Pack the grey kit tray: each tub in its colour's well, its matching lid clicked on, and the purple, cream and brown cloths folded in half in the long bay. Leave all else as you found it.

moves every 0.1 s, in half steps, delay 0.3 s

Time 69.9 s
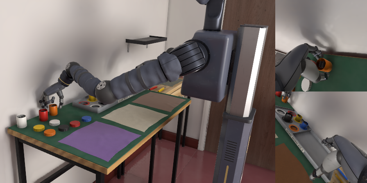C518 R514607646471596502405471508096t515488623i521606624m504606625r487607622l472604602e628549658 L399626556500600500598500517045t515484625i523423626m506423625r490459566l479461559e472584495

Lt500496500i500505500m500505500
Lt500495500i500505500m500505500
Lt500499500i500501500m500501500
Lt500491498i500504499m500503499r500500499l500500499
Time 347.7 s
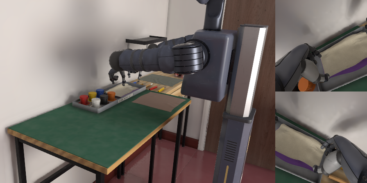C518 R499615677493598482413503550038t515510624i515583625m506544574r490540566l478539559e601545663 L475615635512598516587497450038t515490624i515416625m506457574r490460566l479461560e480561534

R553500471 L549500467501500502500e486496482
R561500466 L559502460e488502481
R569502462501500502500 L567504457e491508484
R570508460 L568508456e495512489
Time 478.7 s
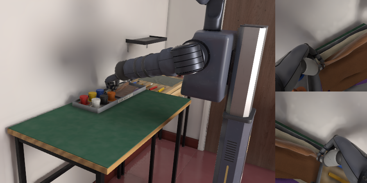C518 R490626689475596491415482549000t515540625i517552626m507543569r490540562l479540556e598563661 L467629641502597522586510450000t515455622i518444624m507455563r490457556l478458551e487571537

Rm500500497l500501498
Rm500500497r500501498l500501498 L499498498
R500498500m500501498 L498498496
R500496500m500501498r500501499l500501499 L496498495
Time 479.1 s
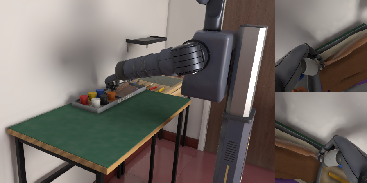C518 R490626689475596491415482549000t515540625i517551626m507544566r490540558l479540553e598563661 L467629641502597522586510450000t515455622i518444624m507455563r490457556l478458551e487571537

Rm500501499l500501499 L495498493
R499496498r499501499 L495498493
R501494497r499501499 L497498493
Rr500501499 L497498493
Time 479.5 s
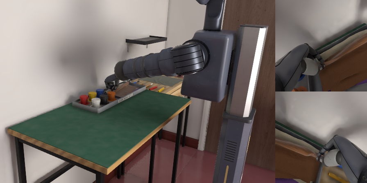C518 R490625689475596491415482549000t515540625i517551626m507545563r490541557l478541552e598563661 L466629640501597522586510450000t515455622i518444624m507455563r490457556l478458551e487571537

R501496502
L498500496
R500498500
hold
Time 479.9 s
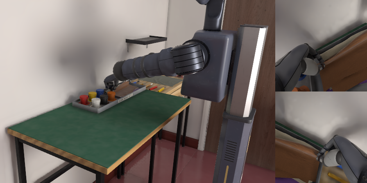C518 R490624689475596491415482549000t515540625i517551626m507545563r490542556l478542551e598562662 L465628639501597522586510450000t515455622i518444624m507455563r490457556l478458551e485571535

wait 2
R504496498 L503494497
R507490495 L507488495
R510482494499500498500 L508480494
R512478493 L515476494
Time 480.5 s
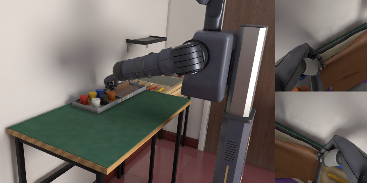C518 R490624689475596491415482549000t515540625i517551626m507545563r490543556l478542551e598562662 L465628639502597522586510450000t515455622i518444624m507455563r490457556l478458551e485571535

R515474489499500498500 L520468491e487480495
R518470486498500496500 L521464489
R522466486 L523462488
R522466484 L523462488
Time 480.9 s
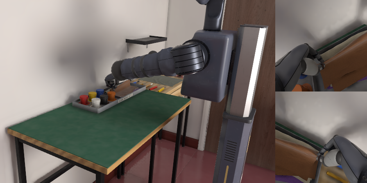C518 R492621688475596491415483549000t515540625i517551626m507545563r490543556l478542551e601561662 L467625638501597522586510450000t515455622i518444624m507455563r490457556l478458551e483570534

R522466486 L523462488
R524466485 L522464486
R524466485 L522464486
R524466485 L522462486
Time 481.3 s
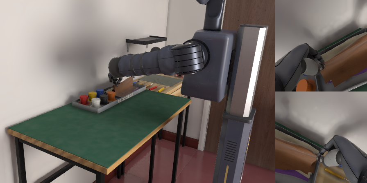C518 R497614685477597490415484550000t515540625i517551626m507545563r490543556l478542551e606557662 L472617635501597523586510450000t515455622i518444624m507455563r490457556l478458551e480566532

R522468486 L521460487
R522468486 L518460490e493476499
R521470487 L516460491
R521472487 L515460489
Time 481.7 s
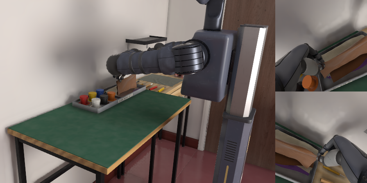C518 R502607682477597490415484550000t515540625i517551626m507545563r490543556l478542551e613554662 L477608632501597523586510450000t515455622i518444624m507455563r490457556l478458551e478563530

R519476488 L514464492
R516480491 L510470494
R510486494 L509478496
R507490497 L506484498
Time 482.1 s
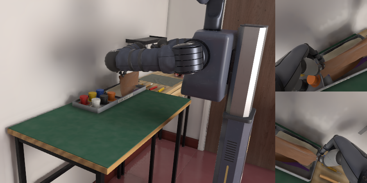C518 R507600679477597490415484550000t515540625i517551626m507545563r490543556l478542551e618551661 L481600630501597523586510450000t515455622i518444624m507455563r490457556l478458551e477559529

R503494497 L504492498
hold
hold
R500500500
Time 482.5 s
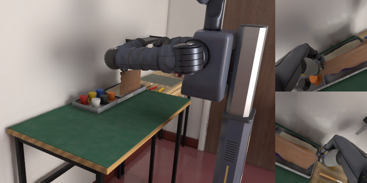C518 R509597678477597490415484550000t515540625i517551626m507545563r490543556l478542551e621550660 L483595629501597522586510450000t515455622i518444624m507455563r490457556l478458551e476557529

hold
hold
hold
hold
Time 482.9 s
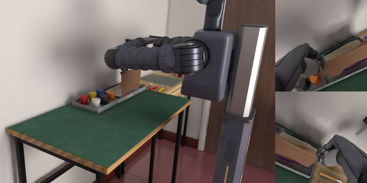C518 R509597677477597490414485550000t515540625i517551626m507545563r490543556l478542551e621550660 L483594629501597522586510450000t515455622i518444624m507455563r490457556l478458551e476557529

hold
hold
hold
hold
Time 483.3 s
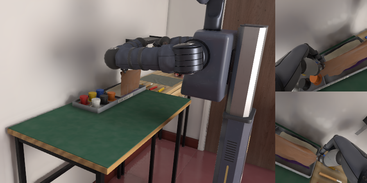C518 R509597677477597490415485550000t515540625i517551626m507545563r490543556l478542551e621550660 L483594629501597522586510450000t515455622i518444624m507455563r490457556l478458551e476557529

hold
hold
hold
hold
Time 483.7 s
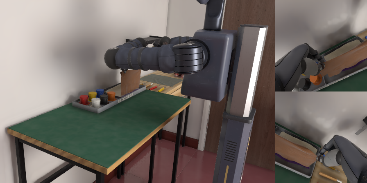C518 R509597677477597490415485550000t515540625i517551626m507545563r490543556l478542551e621550660 L483594629501597522586510450000t515455622i518444624m507455563r490457556l478458551e476557529

hold
hold
hold
hold
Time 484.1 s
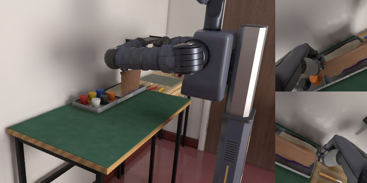C518 R509597677477597490415485550000t515540625i517551626m507545563r490543556l478542551e621550660 L483594629501597522586510450000t515455622i518444624m507455563r490457556l478458551e476557529

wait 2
R504502498 L499502498
R505504496 L499508498
R505508496 L498514501
R502510499 L494516502
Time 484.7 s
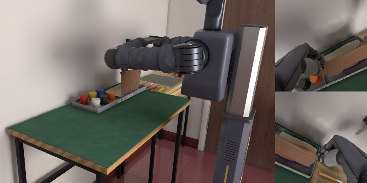C518 R509597677477597490415485550000t515540625i517551626m507545563r490543556l478542551e621550660 L483594629501597522586510450000t515455622i518444624m507455563r490457556l478458551e476557529

R493514503 L489518505
R486516508 L484520509
R484516509 L482522510
R486516508 L482522510e502500504
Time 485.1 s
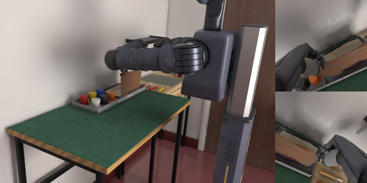C518 R510598677477597490415485550000t515540625i517551626m507545563r490543556l478542551e622550660 L482597629501597522586510450000t515455622i518444624m507455563r490457556l478458551e476558529

R486514508 L482522510e502500506
R487514505 L486518508e504506505
R498510501 L496520502
R510506494 L507520495
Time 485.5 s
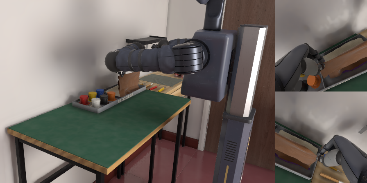C518 R507602679477597490414485550000t515540625i517551626m507545563r490543556l478542551e619551661 L479602631502598522586510450000t515455622i518444624m507455563r490457556l478458551e477559530

R518502490 L517518489
R519500488 L521514487
R515498489 L518514490
R510500494 L514512492
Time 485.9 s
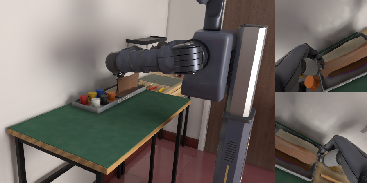C518 R506604679477597490414485550000t515540625i517551626m507545563r490543556l478542551e618552661 L478606632502597522586510450000t515455622i518444624m507455563r490457556l478458551e478561530

R509500496 L510510494
R507500495 L507508495
hold
L502500499
